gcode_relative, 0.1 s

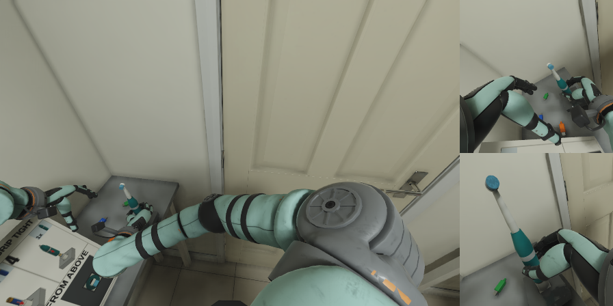R 552 -101 104, 90 -8 -44, -8 -100 0, 24, tips 13 20 105, 18 56 106, 3 57 106. L 535 11 234, -10 -14 -99, -79 62 0, 81, tips 13 10 103, 20 -89 104, 5 -89 105. Base. Camera 58 -59 677, 54 -55 -64, -71 -71 1

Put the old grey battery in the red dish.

T1 G91 G1 X-0.1 Y-0.7 Z-0.1 A0.0 B0.0 C1.3 S6.9
T1 M100 (thumb) 0.0 9.2 -3.9
T1 M100 (index) 0.0 -5.8 -3.0
T1 M100 (middle) 0.3 -3.8 -2.0
